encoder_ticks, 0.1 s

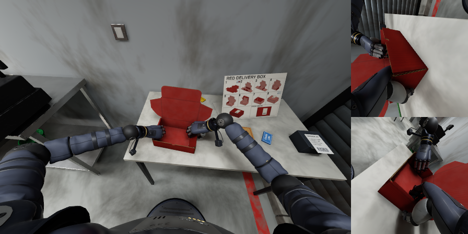R joints 29 29 -39 97 61 -70 -50, 506 -92 45, 17 -1 -99, 12 99 1, 36, tips 15 25 124, 21 76 125, 4 76 125, -12 81 122, -27 74 109. L joints 48 50 -82 103 44 -24 -45, 535 142 24, 68 5 -73, 5 99 11, 4, tips 14 -42 122, 21 -60 123, 4 -61 124, -12 -60 121, -27 -63 109. Torso joints 738. Base. Camera 126 4 647, 66 4 -75, 6 -100 0
2379,2374,1609,3150,2746,1256,1477,36,15,25,124,21,76,125,4,76,125,-12,81,122,-27,74,109,2598,2621,1116,3214,2554,1773,1542,4,14,-42,122,21,-60,123,4,-61,124,-12,-60,121,-27,-63,109,738,0,0,2048

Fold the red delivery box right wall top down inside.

2323,2397,1599,3227,2634,1347,1473,32,15,26,124,21,72,125,4,74,125,-12,81,122,-27,74,109,2580,2626,1115,3198,2536,1817,1529,0,20,-73,104,20,-47,119,5,-55,121,-12,-56,120,-27,-63,110,738,0,0,2048
